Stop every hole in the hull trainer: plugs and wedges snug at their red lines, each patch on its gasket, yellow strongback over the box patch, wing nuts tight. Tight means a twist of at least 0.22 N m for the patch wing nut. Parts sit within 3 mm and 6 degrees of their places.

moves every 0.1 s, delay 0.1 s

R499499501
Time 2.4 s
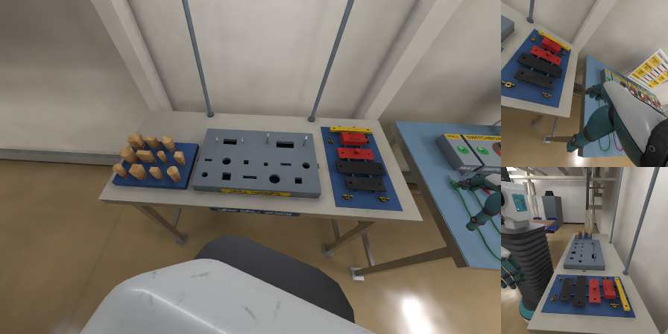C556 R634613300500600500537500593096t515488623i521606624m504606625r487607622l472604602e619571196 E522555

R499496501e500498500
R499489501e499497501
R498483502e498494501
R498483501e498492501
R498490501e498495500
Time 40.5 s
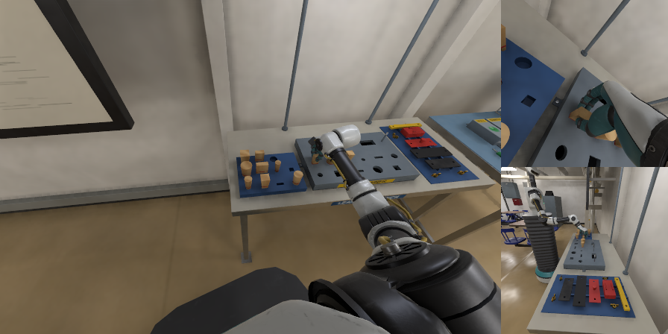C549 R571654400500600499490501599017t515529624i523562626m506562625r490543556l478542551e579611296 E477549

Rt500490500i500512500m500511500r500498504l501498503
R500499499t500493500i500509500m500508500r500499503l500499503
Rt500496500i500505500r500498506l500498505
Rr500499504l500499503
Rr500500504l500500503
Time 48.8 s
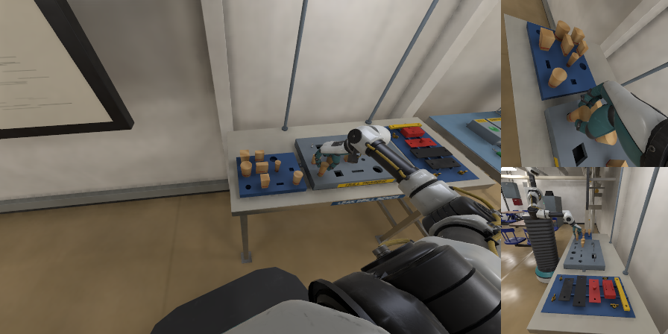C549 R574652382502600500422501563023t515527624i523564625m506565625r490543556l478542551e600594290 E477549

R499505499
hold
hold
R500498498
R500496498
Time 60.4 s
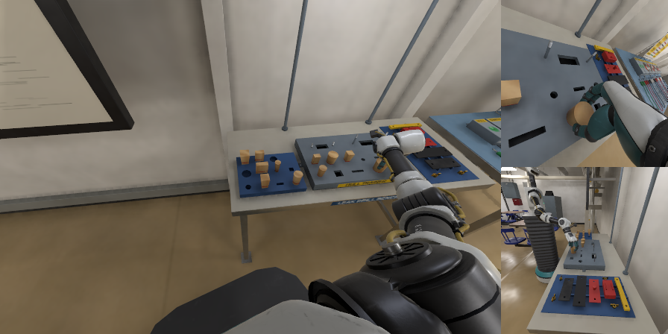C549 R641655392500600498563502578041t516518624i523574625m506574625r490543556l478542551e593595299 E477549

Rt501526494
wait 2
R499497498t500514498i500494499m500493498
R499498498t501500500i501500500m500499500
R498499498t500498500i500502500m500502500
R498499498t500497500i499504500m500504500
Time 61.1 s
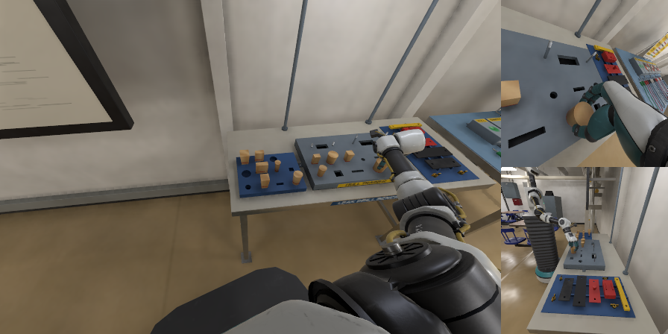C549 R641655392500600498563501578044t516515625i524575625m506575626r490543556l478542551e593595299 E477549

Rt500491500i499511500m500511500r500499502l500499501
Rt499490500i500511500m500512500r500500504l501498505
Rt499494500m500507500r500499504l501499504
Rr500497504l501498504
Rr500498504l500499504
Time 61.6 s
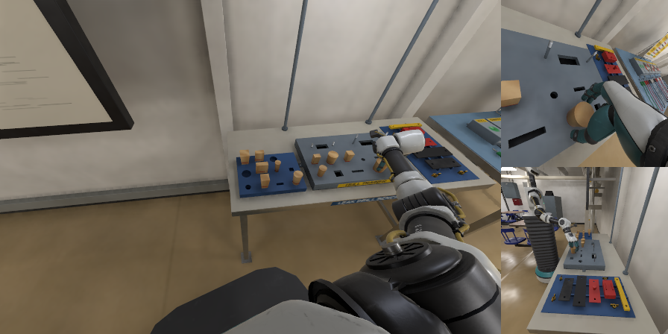C549 R641655392500600498563501578065t515506625i523587625m506587626r490541561l479539555e592595299 E477549

Rt500505500i500495500m500495500r500499505l500500504
Rr500500504
Ri500495500m500495500
Rt500504500i500495500m500495500
Rt500504500i500495500m500495500
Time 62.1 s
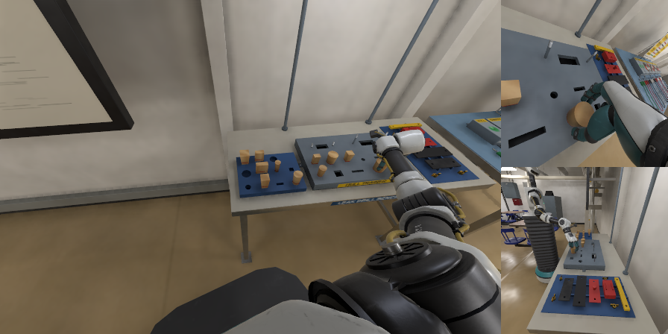C549 R641655392500600498563501578054t515511625i523580625m506580626r490540566l478539559e592595299 E477549

Rt500504500i500495500m500494500
Rt500504500i500495500m500494500
Rt500504500i500495500m500494500
Rt500504500i500495500m500499500
Ri500499500m500497499
Rt500510498i500497499m500494498r500500498l501500498
Rt501517497i499493498m500491497r500500497
Rt501517497r500500497l501500497
Rt501518497i499491499m500489497r500500497
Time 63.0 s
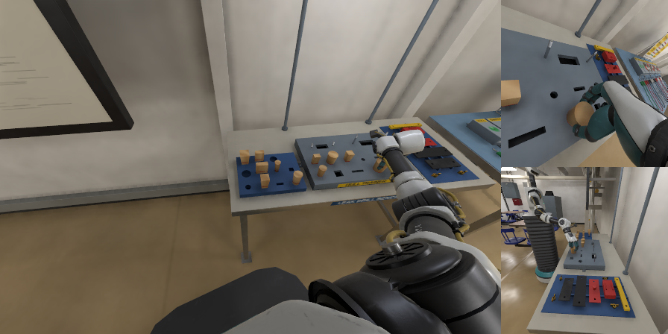C549 R641655392500600498563501578041t515517624i523573625m506574625r490540563l479539557e592595299 E477549

Rr500500497l501500498
Rr500500497l500501498
Rr500500497l500500498
Rr500501497l500500498
hold
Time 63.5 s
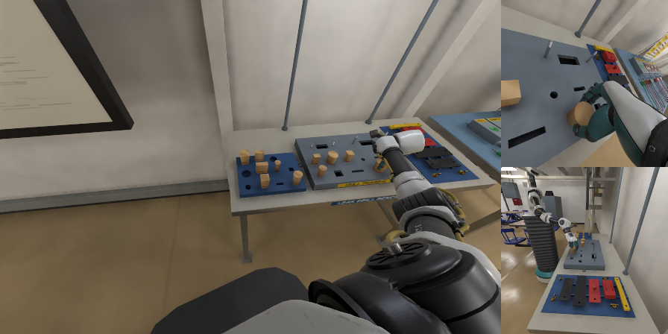C549 R641655392500600498563501578041t515517624i524573625m507573625r490540559l479540553e592595299 E477549

Rr500501498l500501498
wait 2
Rt500509499i500496499m500495499
Rt500499500i500499500m500499500r500500501l500499501
Rt500498500i500502500m500502500
Rt500496500i500504500m500504500
R498497497t500492500i500511500m500510500r500500502l501500502
Rt500493500i500509500l501499502
Rt500497500r500501504l501499505
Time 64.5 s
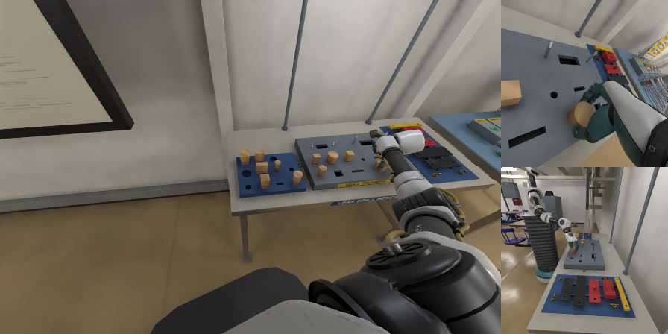C549 R641655391500600498563501578056t515510625i524581626m507581626r490541559l479540554e593595299 E477549

Rr500500504
Rt500501500
Rr500500502l500500502
Rr500500502
Rm500499500
Rr500499502
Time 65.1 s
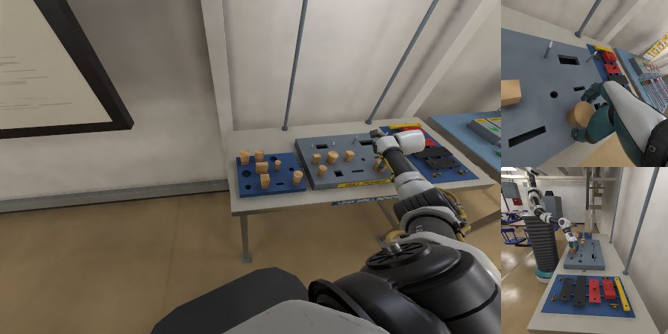C549 R641655391500600498563501578060t515509625i524584625m507584626r490541565l479539559e593595299 E477549

Rt500505500i500495500m500494500
hold
R498498499i500495500m500494500
Rt500504500i500495500m500494500
Rt500504500i500495500m500494500
Rt500504500i500495500m500494500
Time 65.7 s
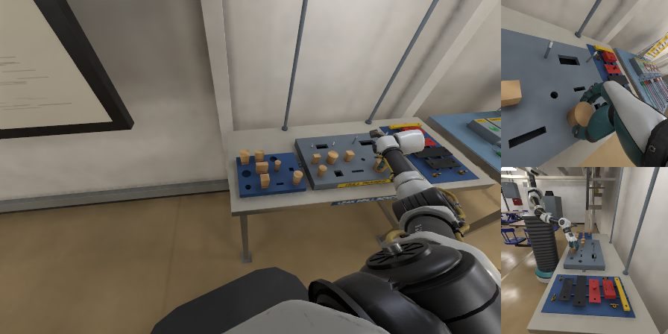C549 R641655392500600498563501578045t515515625i524576626m507575626r491540566l479539559e593595299 E477549

Rt500499500i500494500m500499499
Ri500494500
Rt500494500i500512500m500511499
Rt500494500i499515499m500512499
Rt500496500i499512499m500508500
Ri500502500m500501500
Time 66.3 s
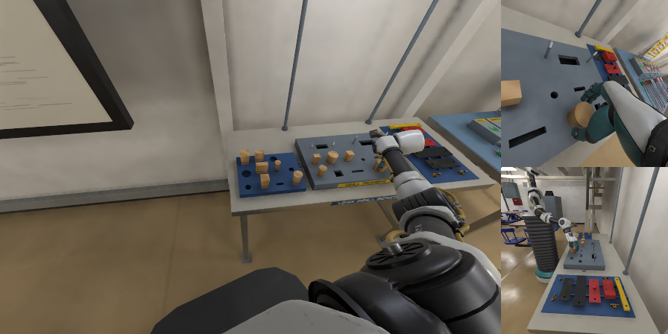C549 R641655392500600498563501578062t515509625i523586625m507586625r491540566l479539559e593595299 E477549

Ri500498500
R499497498
hold
Rm500499500
hold
Rt500504500i500495500m500495500
hold
Rt500504500i500495500m500495500
Rt500504500i500495500m500495500
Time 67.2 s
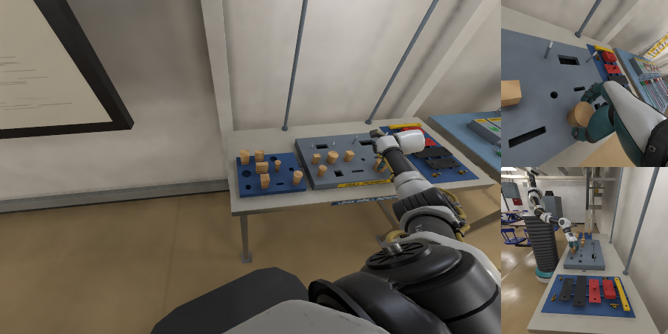C549 R641655392500600498563501578053t515512625i523580625m507580625r491540566l479539559e593595299 E477549

Rt500504500i500495500m500495500
Rt500504500i500495500m500495500
Rt500504500i500495500m500495500
Rt500500499i501500500m500499500
Rt500500499i500501500
R498498498t500501500m500501500
Rt500498501i499502500m500503500
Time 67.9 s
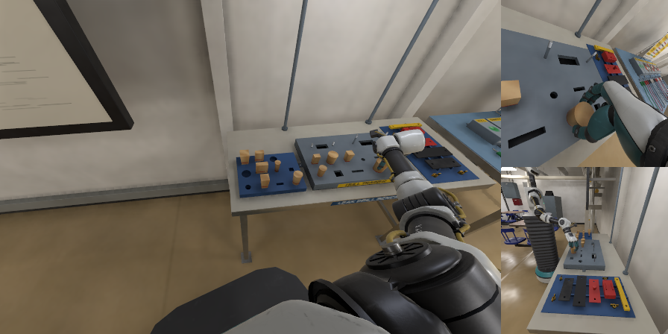C549 R641655392500600498563501578046t515515624i524575625m507576626r491540566l479539559e593595299 E477549

Rt500496501i500504500m500505500
Rt500494500i500508500m500508500
Rt500497500
hold
hold
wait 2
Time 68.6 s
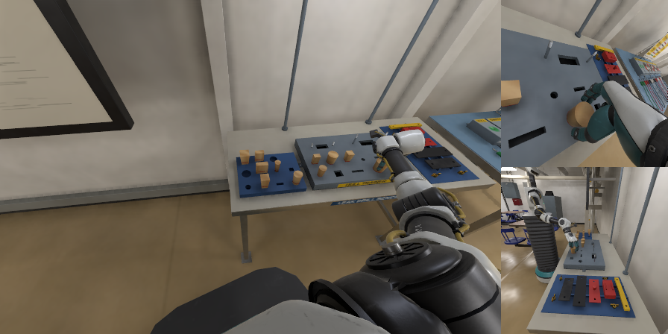C549 R641655392500600498563501578059t515510625i523583625m507584626r491540566l479539559e593595299 E477549

Rt500504500i500495500m500495500
hold
Rt500504500i500495500m500495500
Rt500503500i500495500m500494500
Rt500504500i500495500m500494500
Rt500504500i500495500m500494500
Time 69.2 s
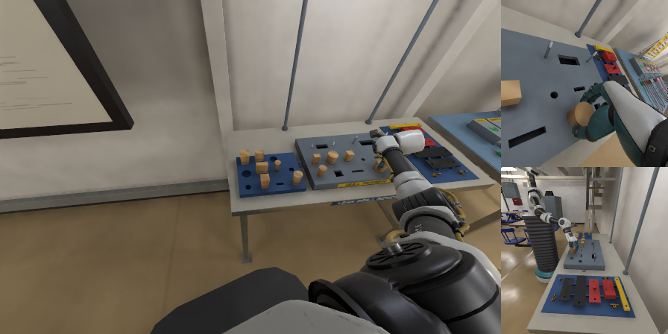C549 R641655392500600498563501578045t515515625i523575625m507576626r491540566l479539559e592595299 E477549

Rt500500499i500495500m500499500
Rt500504499i500498500m500497499
Rt500511498i500496499m500494498r500501498l500501499
Rt501518497i499493498m499491497r500500497l501500497
Rt501519497i499492498l501500497
Ri499491499m500490498r500500497l501500497
Rr499500497
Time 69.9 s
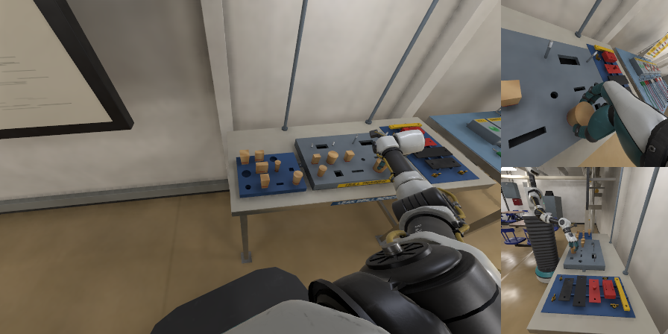C549 R641655392500600498563501578041t515517624i524573625m506574625r491540563l479539556e592595299 E477549

Rr499500497l500500498
Rm500490497r500500497l500500498
Rt501514498i499494499m500493498
Rt500505499i500498499m500498499r500500501l501500500
Rt500499500i500501500m500501500l500500502
Rt500497500i500503500m500503500
Rt500495500i500505500m500505500l500500501
Rt500491500i500511500m500511500r500500502l500500502
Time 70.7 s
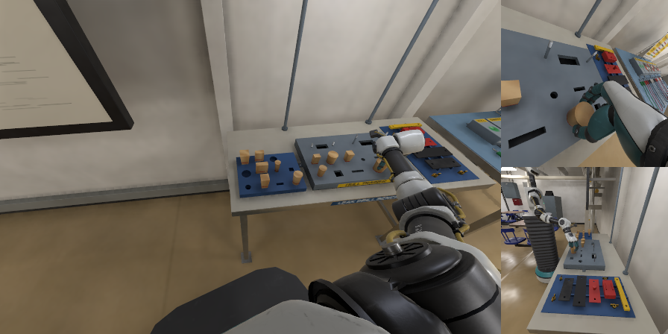C549 R641655392500600498563501578046t515514624i524575626m507577626r490540561l479539555e592595299 E477549

Rt500495500i500508500m500507500
Rt500498500r500500502
Rt500501500r500500502l500500502
Rr500500502
Rr500500502
Rl501500502
hold
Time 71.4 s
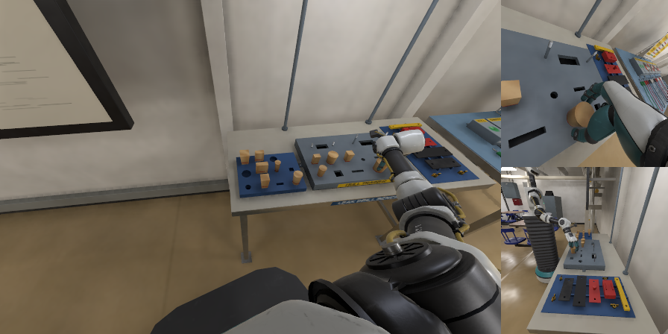C549 R641655392500600498563501578060t515509624i524584626m507585626r490540566l479539560e593595299 E477549

hold
R496484498t500498500i500502500m500502500
R490473499
R471473501501499500500
R450484503500497501500
R437492504500494500500
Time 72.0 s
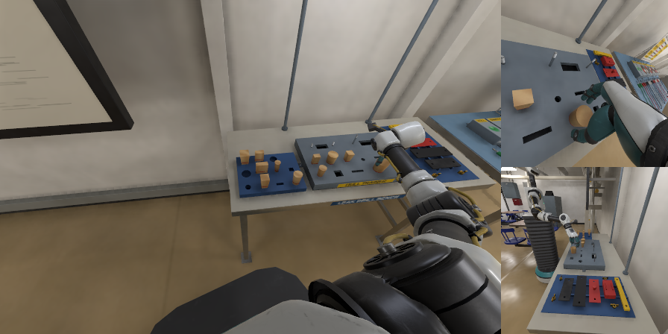C549 R630647393500600499561501579064t515508624i524586626m507586626r490540566l479539560e598593293 E477549

R435495506500492500500
R433498506500491501500
R433498507500490501500
R434499507500489501500
R434499506500488501500
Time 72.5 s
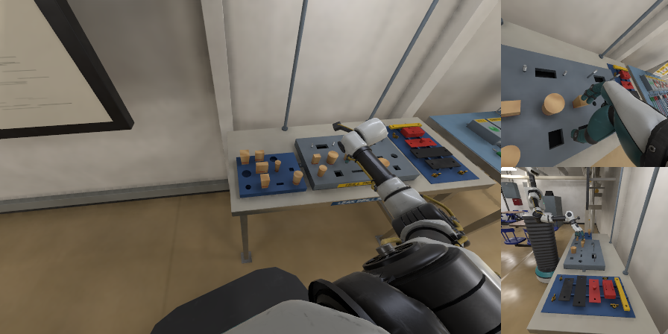C549 R597646396500600499548501588064t515508624i524586626m507586626r490540566l479539560e590604293 E477549

R435498506500487500500
R435498506500487500500
R434498507500486500500
R435499506500486500500
R435499506501487501500
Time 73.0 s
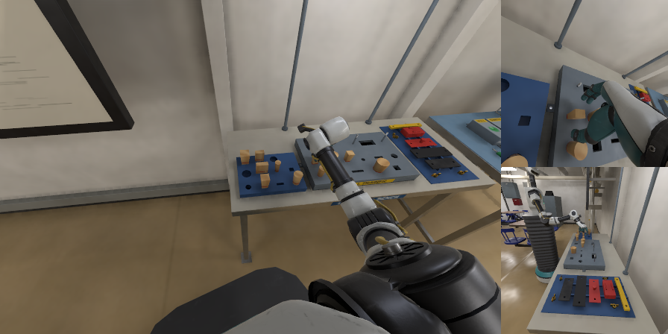C549 R563646399500600499525501597064t515508624i524586626m507586626r490540566l479539560e568616298 E477549

R435498506501487501500
R434498506500487500500
R435498506500488500500
R435499505500488500500
R435498505501489500500
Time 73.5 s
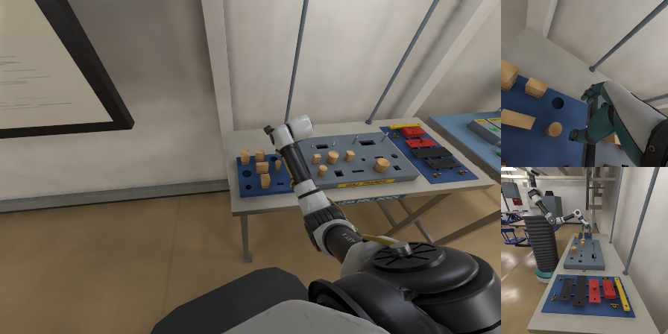C549 R530646402500600499503501600064t515508624i524586626m507586626r490540566l479539560e542620303 E477549

R434498505501490500500
R436498505501491500500
R439500505500493500500
R445502505500495500500
R459506503
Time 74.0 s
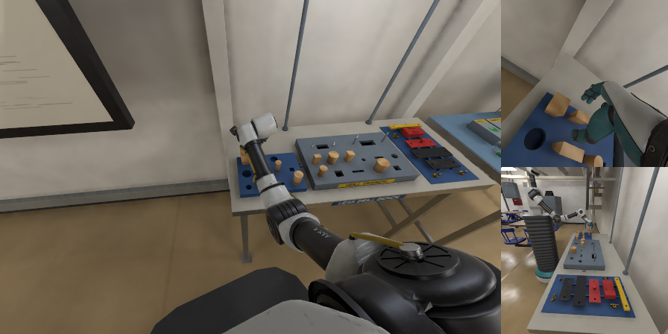C549 R498646406500600500489500599064t515508624i524586626m507586626r490540566l479539560e519614306 E477549

R474508501501499501500
R488506499
R496501499
hold
hold
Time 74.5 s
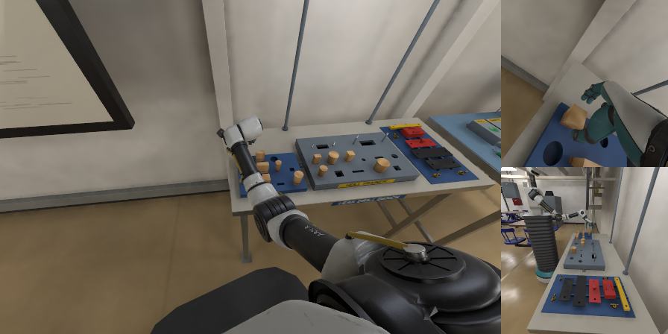C549 R491649406499600500488500599064t515508624i524586626m507586626r490540566l479539560e514613305 E477549

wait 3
R501499500
hold
R501498499
hold
hold
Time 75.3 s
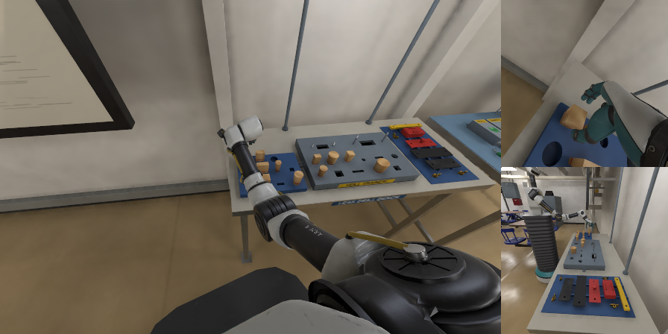C549 R492649406499600500488500599064t515508624i524586626m507586626r490540566l479539560e515613306 E477549

hold
R500504498500500499500t500505500i500496500m500495500
R500510498
R500515498t500505500i500496500m500495500
R500514499t500504500i500495500m500494500
R500509499t500504500m500494500
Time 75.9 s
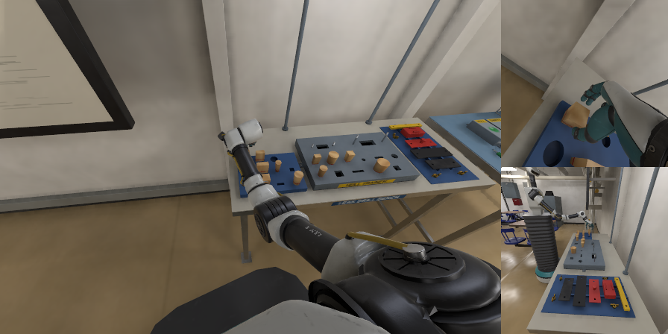C549 R492654406500600500488500599054t515513624i524582626m507581626r490540566l479539560e515613305 E477549

Rt500504500i500495500m500494500
R499499498t500504500i500495500m500494500
Rt500504500i500494500m500494500
Rt500504500i500494500m500494500
Rt500501500i500494500m500498500
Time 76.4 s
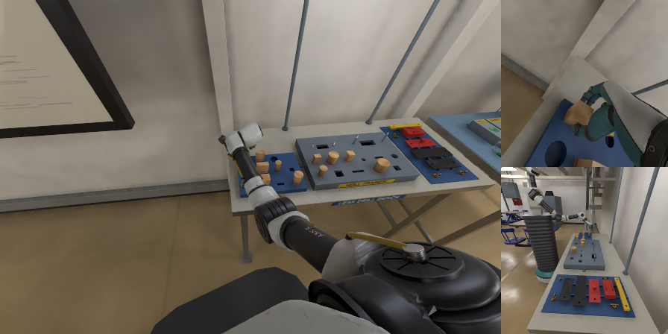C549 R492656406500600500488500599039t515518625i524573626m507572626r490540566l479539560e515614305 E477549

Rt500499500i500494500m500499499
Rt500505499i500498499m500496498
Rt501513498i499496499m499493498r500501498l500500498
Rt501520496i499494498m499491497r500500497l500500497
Rt501519496i499492498r500500497l501500497
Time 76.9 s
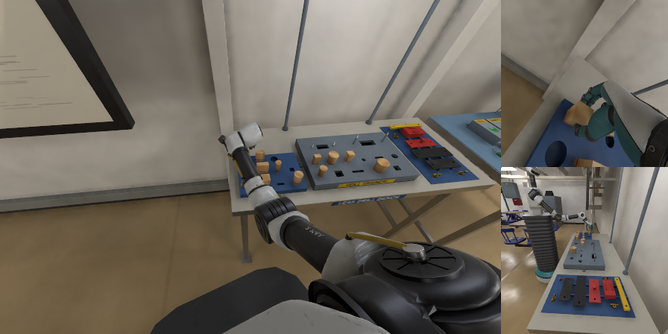C549 R492656406500600500488500599036t515519624i524570626m506570625r490540565l479539559e515614305 E477549

R500490499t501519496i499491498m500490497r500500497l501500497
R500476499r500500497
R501458499r500500497l500500498
R502445498r500500497l500500498
R514444496500502500500
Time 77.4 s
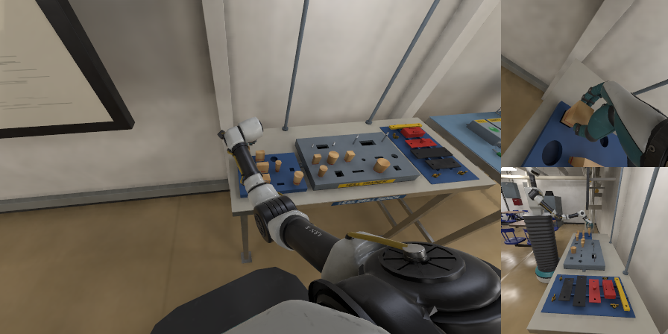C549 R492645406500600500488500599035t515519624i524570625m506569625r491540560l479539555e515612306 E477549

R534454492500507500500r500501498l500501498
R552472488499513500500
R562486485499520500500
R563494485500526500500r499501499l500501499
R560498486500529500500
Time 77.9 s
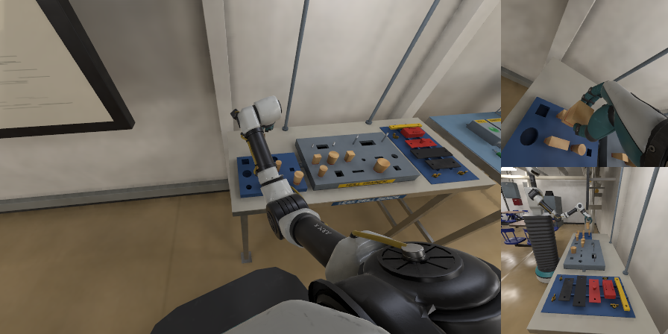C549 R514629402500600500510500600035t515519624i524570625m507569625r491541557l479540552e528616306 E477549

R557498487500530499500
R555498487499531499500r500501499l500501499
R554498487499531500500
R552498488500531500500
R553499488500531499500
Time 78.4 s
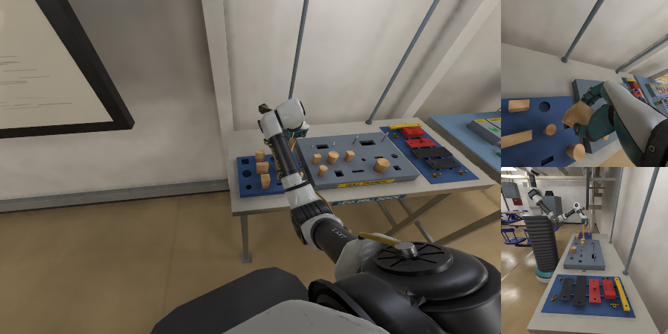C549 R543629396499600500559500581035t515519624i524570625m507569625r490542556l478542551e543617305 E477549

R553498487500530499500
R555497487500530499500
R558498486500530500500
R560499486500529500500
R563500485499527499500
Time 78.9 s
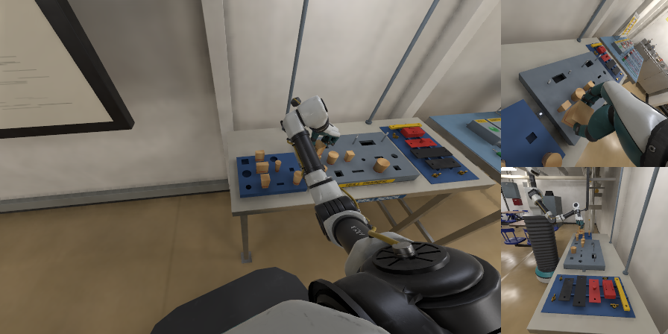C549 R572629390499600501592500538035t515519624i524570625m507569625r490542556l478542551e561613306 E477549

R557508486499521499500
R548520488500513500500
R534528491500506500500
R516527495
R504520498
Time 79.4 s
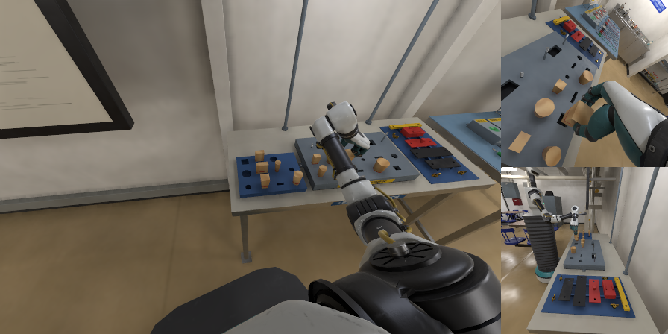C549 R596639385500600500599500512035t515519624i524570625m507569625r490542556l478542551e573610302 E477549

hold
R499500499
hold
hold
R499501499500500501500t501524494i499489497m499488496r500501500
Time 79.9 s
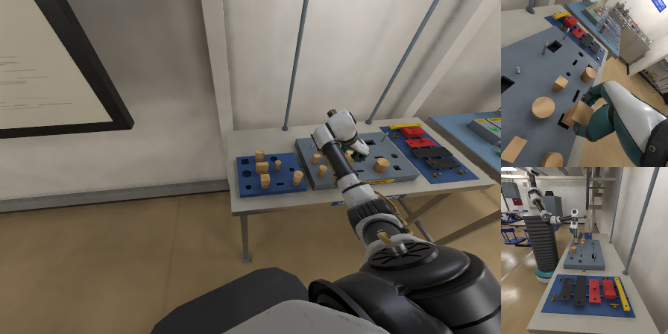C549 R597643385500600500599500513035t515519624i524570625m507569625r490542556l478542551e573611302 E477549

R498503499500500502500t502525494i499488497
R498504499
R499505499m500487496
R499508499
R499512499
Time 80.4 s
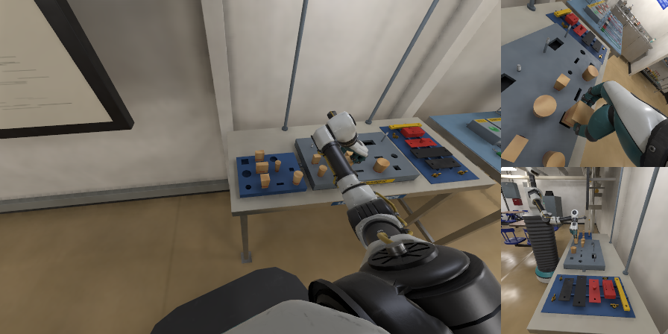C549 R597646385498600500599502513035t515519624i524569625m506569626r490543556l478542551e573611301 E477549

R499519499
R499523499
R499516499
hold
hold
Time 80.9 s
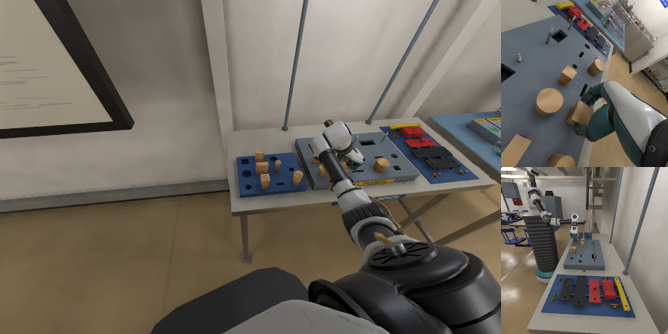C549 R597655385498600499599502513035t515519624i524569625m507569626r490543556l478542551e570613301 E477549

R500497499
R500495499
hold
hold
R499497499t501520496i499491498m499491497
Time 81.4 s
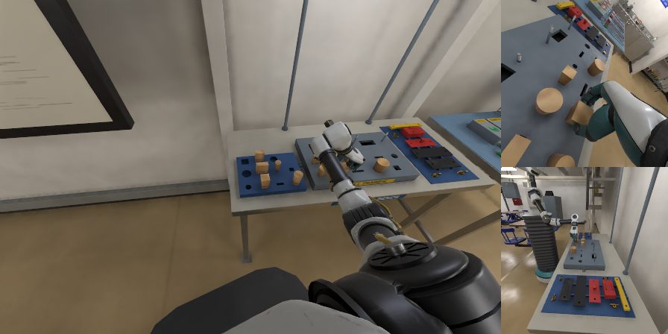C549 R597654385498600499599502513035t515519624i524569625m507569626r490543556l478542551e570613300 E477549

R499498500t500507499i500497499m500497499
Rt500499500i500501500m500501500
Rt500497500i500503500m500503500
R499499499t500495500i500505500m500505500
Rt501490500i500513500m500513500r500500503l501498502
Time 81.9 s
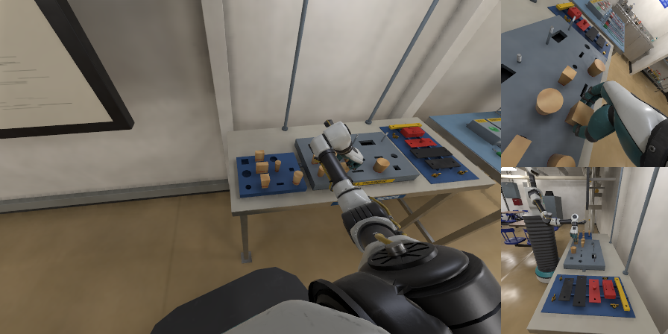C549 R597654385498600500599502513042t515515625i524573625m506573626r490543556l478542551e570613301 E477549

Rt500494500i500510500m500511500r500499504l500499503
Rt500498500r500498507l500498506
Rm500501500
R498491499t500507500i500495500m500494500r500499505l501499505
R495479500t500506500
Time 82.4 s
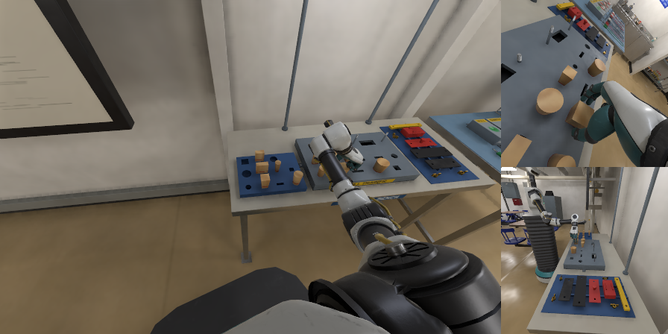C549 R596654385498600500599502513055t515512625i524581625m507581626r490541564l478539558e570613301 E477549

R482473504500496500500t500505500i500495500m500494499
R461480509500489500500t500500499i499499500m500498499r500500501
R446489513500481499500t500506499i499496500m500496499r500500499l500500499
R442494515501475499500t500502500i500498500m500499500r500500501l500500501
R445498514501471500500t500507500i500496500m500497500r500500499l500500499
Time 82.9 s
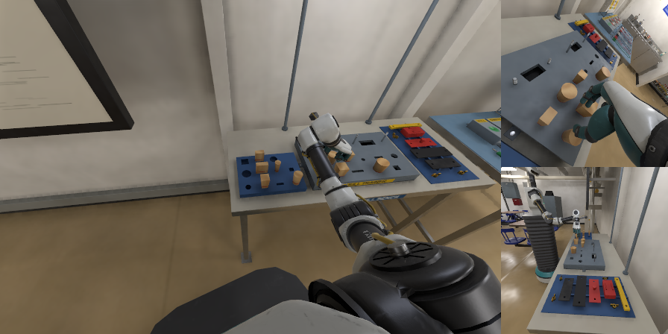C549 R577646390499600500593501536041t515519624i523575625m506574625r490540565l479539559e560616302 E477549

R450499512501470500500t500499501i500501500m500501501r500500501l500500501
R454499511500470500500m500501500
R456498511501470500500t500497500
R456498511501471500500m500501500
R457498510501471500500
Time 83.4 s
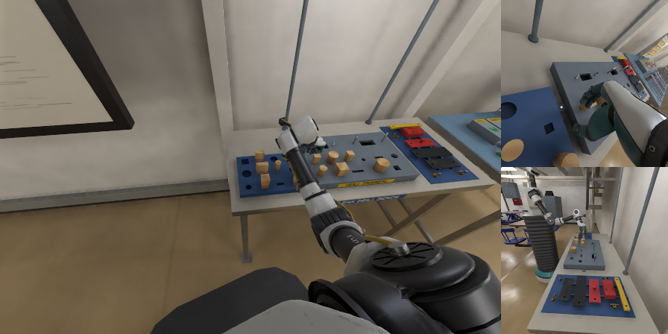C549 R553646397500600500562500578042t515518624i523576625m506575625r490540566l479539560e550620300 E477549

R455498511500470500500
R454498511500470500500
R453499511501471500500
R450499512501470501500
R447499513500472500500
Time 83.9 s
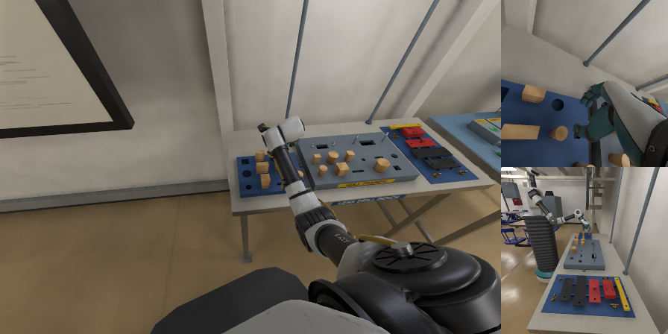C549 R529646403500600500513500599043t515518624i523576625m506576625r490540566l479539560e539620303 E477549

R447500513500476500500
R453504511501483500500
R467508507501491500500
R481507503
R493503501
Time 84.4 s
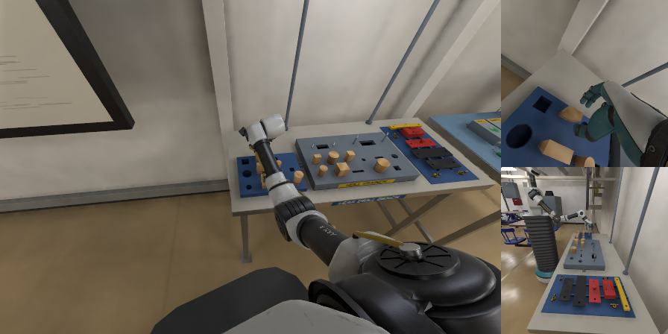C549 R509649408501600500487500599043t515518624i523576625m506576625r490540566l479539560e527615307 E477549

hold
hold
hold
R499504498t500505500i500495500m500495500
R500509497500500501500
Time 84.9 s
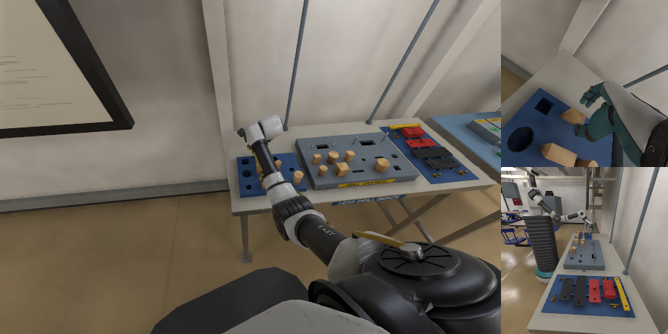C549 R509650408500600500487500599041t515519624i523575625m506574625r490540566l479539560e527615307 E477549

R500514497t500505500i500495500m500495500
R501514499t500504500i500495500m500495500
R500509499t500504500i500495500m500495500
Rt500504500i500495500m500495500
Rt500504500i500495500m500495500
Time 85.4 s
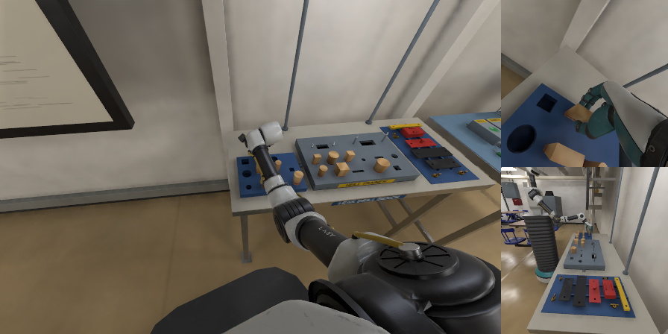C549 R509656408499600500487500599025t515526624i523566626m506566625r490540566l479539560e527616306 E477549

Rt500504500i500495500m500495500
Rt500504500i500494500m500495500
Rt500505500i500494500m500495500
Rt499500500i500496500m500494500
Rt500506498i500497498m500497498r500500499l500500499
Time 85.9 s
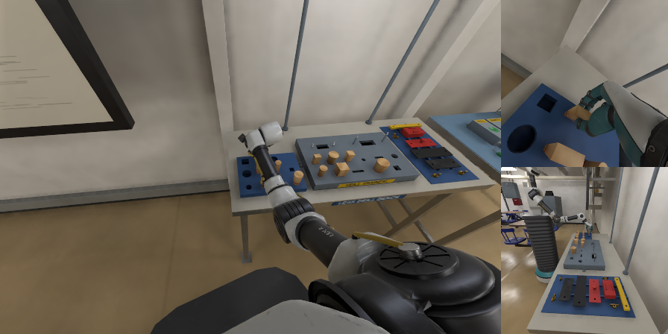C549 R509656408499600500487500599016t515528625i524559626m507559626r490540566l479539560e527616306 E477549

Rt501514496i499495498m499496497r500500497l501500497
Rt502520493i499494497m499495496
Rt502518495i498493498m499493497r500500497l501501497
R499491499i498491497m500492497r500500497l501500497
R499478499r500500497l500500498
